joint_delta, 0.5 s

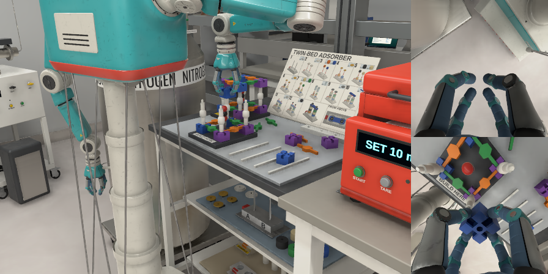R joints 57 61 -76 140 -113 84 16, 271 -220 1058, 1 0 -100, -26 -97 0, 34, tips 0 -24 122, 24 0 122, 0 24 122, -23 0 122. L joints -2 29 -71 50 -160 24 -36, 82 341 592, 0 0 -100, 0 -100 0, 20, tips 0 17 123, 17 0 123, 0 -17 123, -17 0 123. Torso joints 650. Base. Camera -755 -1005 1361, 71 62 -34, 64 -76 -4

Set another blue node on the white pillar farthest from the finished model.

R484446475497454517537485t500515493i476500488m500479490r523500488 L500500500499501499500499t500500500i500500500m500500500r500500500 B500500500
